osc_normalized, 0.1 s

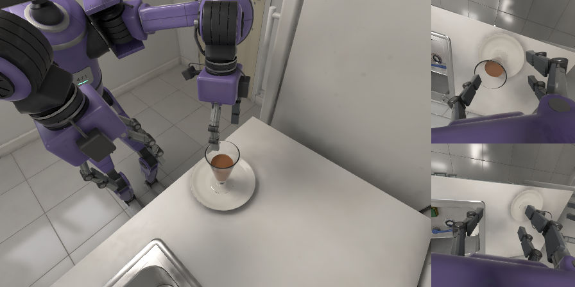R 614 -101 245, 6 21 -98, 10 97 22, 88. L 647 122 191, 9 -10 -99, -47 87 -13, 103. Camera 898 -156 595, -44 46 -77, 73 68 -1

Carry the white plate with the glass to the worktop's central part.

[0.006, 0.043, -0.103, 0.088, -0.018, -0.037, 0.23, -0.090, 0.078, -0.007, -0.075, -0.055, 0.044, 0.01]
